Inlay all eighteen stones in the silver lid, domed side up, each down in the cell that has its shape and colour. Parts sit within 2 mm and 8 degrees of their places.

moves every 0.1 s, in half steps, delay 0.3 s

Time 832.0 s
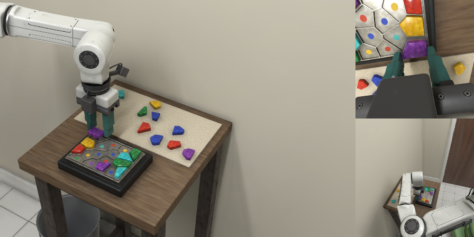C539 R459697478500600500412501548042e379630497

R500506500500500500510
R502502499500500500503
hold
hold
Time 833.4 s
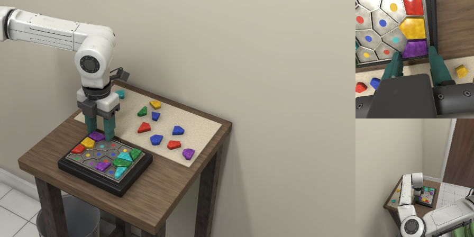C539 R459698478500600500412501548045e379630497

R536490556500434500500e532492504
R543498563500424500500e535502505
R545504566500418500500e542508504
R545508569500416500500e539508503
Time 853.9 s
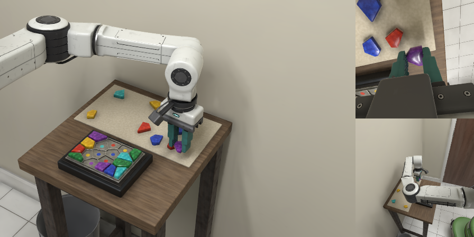C539 R505697467500600500577500437027e425636494

R385490469500586503500
R389494470498586501500e414486509
R397498471498584501500
R413502474500576503500
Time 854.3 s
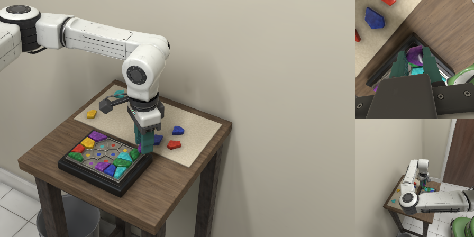C539 R482694460500600501528501404027e406634498

R431506480501566502500
R453510487500550500500
R471512493498534501500
R487508497498516501500
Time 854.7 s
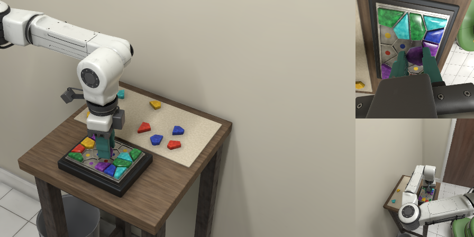C539 R462694455500600501471501404027e391632499

hold
hold
hold
R502506499e503496500
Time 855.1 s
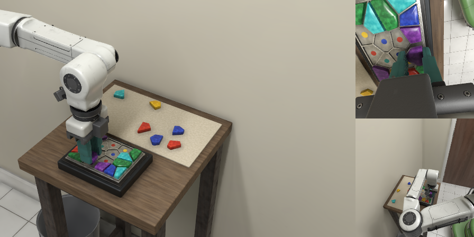C539 R456696453500600500452500412027e387633498

R500512500500502500500
R500514500
R500512500
R500510500
R500506500500500500510
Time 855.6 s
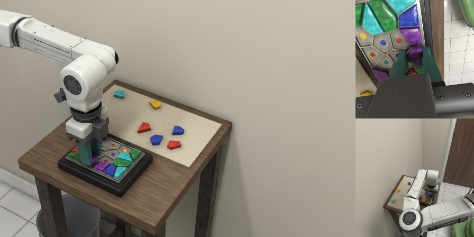C539 R456697453500600500451500413027e387633498

R500502500500500500503
R500502500
hold
hold
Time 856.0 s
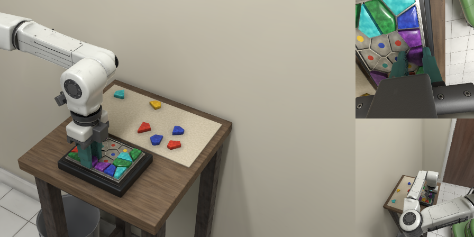C539 R456699453500600500451500413027e387634498

hold
hold
hold
hold
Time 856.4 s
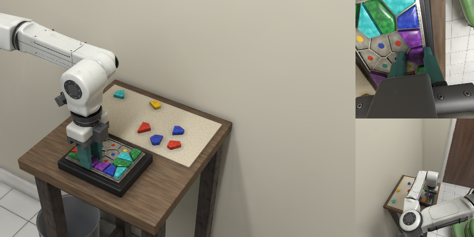C539 R456699453500600500451500413030e387634498

R500486500
R504474502500498500507
R520470515502492499500
R540474529500486500500
R564482548500480500500
R583490561500476500500
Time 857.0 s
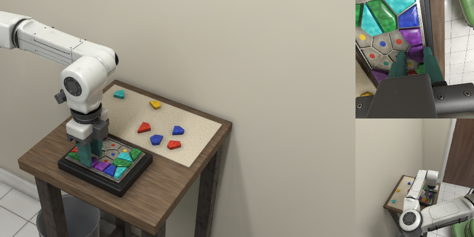C539 R457696454500600500452500412030e388632498

R595498569500470500500e562496500
R599504574500468500500e568498498
R601508577502468499500e573504494
R601512574502466499500e573508491
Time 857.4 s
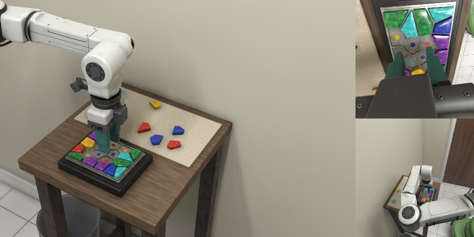C539 R471693465500600500466500406037e398631499

R596514571502466499500e573504488
R586518566502468499500
R573518556502470499500
R560518544502474499500
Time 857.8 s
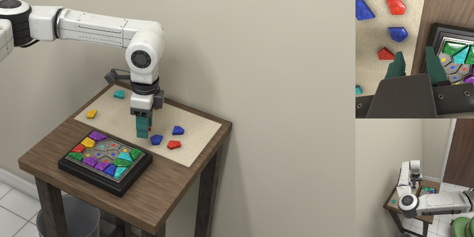C539 R492695481499600500490500400037e414632497

R540518529502480499500
R523516518502488499500
R511510509502494499500
hold
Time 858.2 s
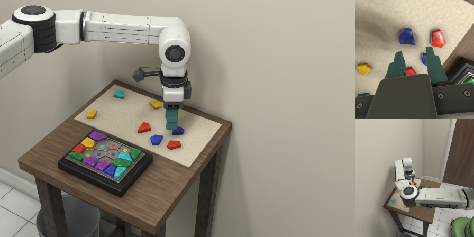C539 R507698492499600500511500401037e425634494

hold
hold
R500516500
R500532500500498500500
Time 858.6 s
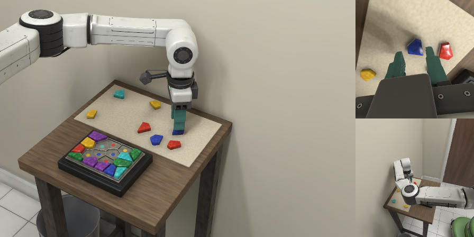C539 R509700493500600500515500401037e426635494

R500534500
R500524500
R500512500
hold
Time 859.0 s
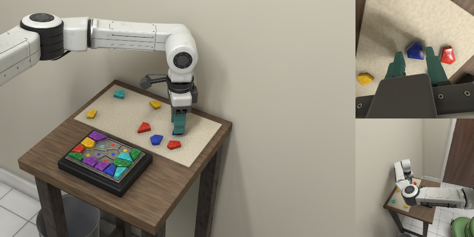C539 R509705493500600500516500401037e427638493

hold
R499500498500500500485
hold
hold
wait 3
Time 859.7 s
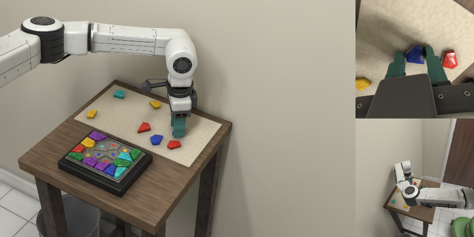C539 R509707493500600500516500401037e427639493

hold
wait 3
R500486500e501488502
R497472500500502500500e498478504
R485462492500514500500
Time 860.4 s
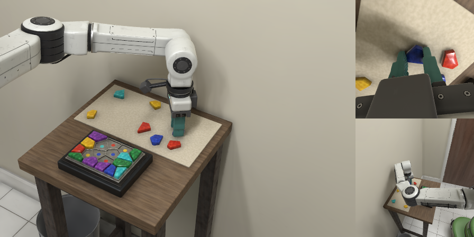C539 R509707493500600500516500401028e427639493

R468460480500530500500
R446462464500548500500
R426468452500562500500e433480520
R414476444498572501500e426482518
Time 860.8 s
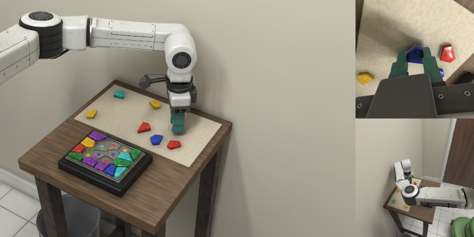C539 R506701492500600500509500400028e423635495

R406480441498578501500e425486513
R403486438498580501500e421484511
R402490436500580503500
R407494439500580503500
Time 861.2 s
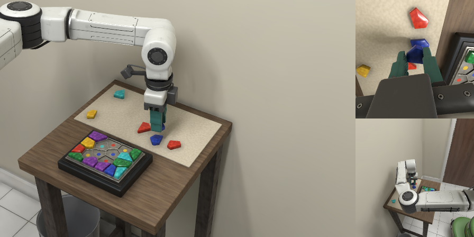C539 R489695480501600500456501410028e408631498

R415498446500580500500
R427504454500574500500
R442506462498562501500e463492497
R463510474498546501500e479496497
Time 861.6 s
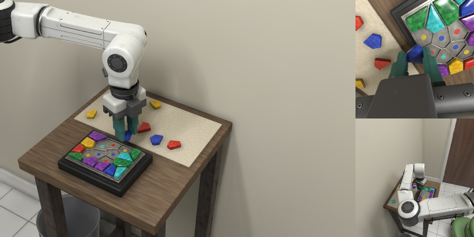C539 R471693469500600501418501443028e393630499

R477510485500530500500
R488508492500516500500
hold
hold
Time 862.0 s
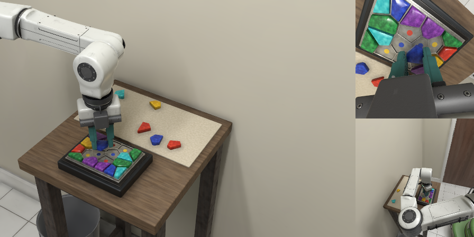C539 R461695462500600500402501481028e387629498

hold
R502506499
R502512499
R500514500
R500512500
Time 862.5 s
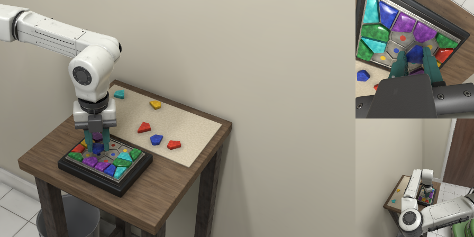C539 R460696461500600500401501485028e386630498

R500510500
R500506500500500500510
R500502500500500500503
hold
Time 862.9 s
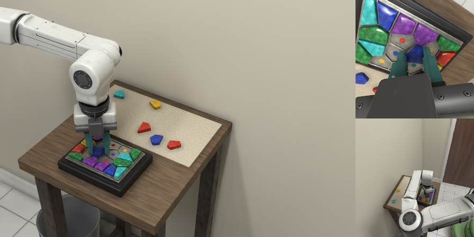C539 R460699461500600500401500485028e386631498

hold
hold
hold
hold
hold
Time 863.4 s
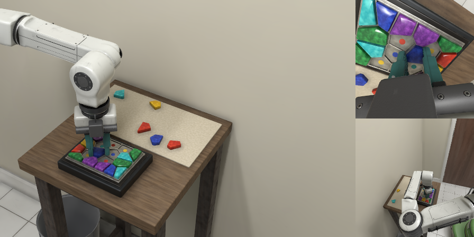C539 R460699461500600500401500485028e386632498

hold
R500488500
R500474503
R495468522500504500503
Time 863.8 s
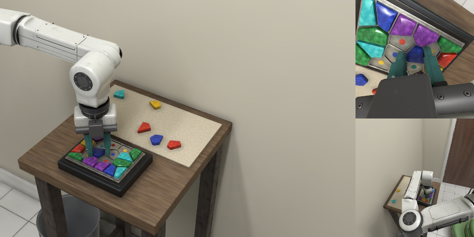C539 R460699461500600500401500485031e386632498

R489472546500508500500
R482482572500514500500
R476494590500518500500e447482490
R472504607498520501500
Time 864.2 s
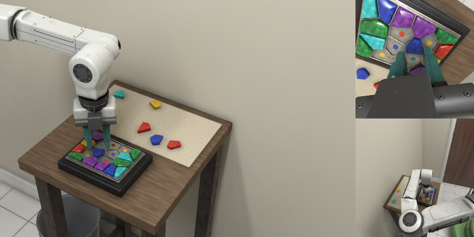C539 R459694466501600500401501487031e383628498

R472510612500522500500
R473514608500522500500
R474518597501522502500e475506492
R480520582501520502500e486500496
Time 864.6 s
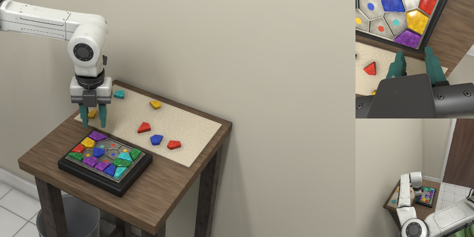C539 R453694487500600499400500502034e371627496

R484520565502518499500
R489520543502514499500
R492514525502510499500
R498510510
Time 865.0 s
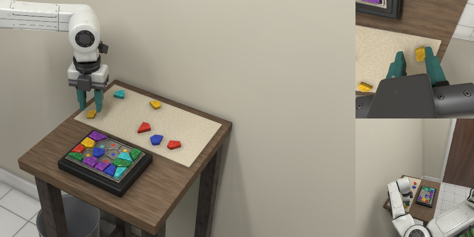C539 R449698505500600499401500516034e368628494

hold
hold
hold
hold
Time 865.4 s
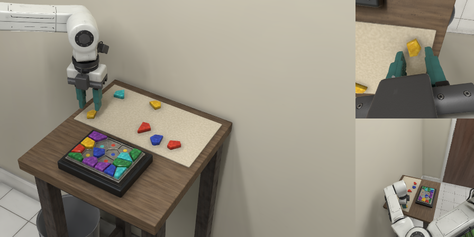C539 R448700508500600500402500521034e367630494

hold
hold
R500498500
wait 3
R502514499
R499528498
R499528498
R500520500
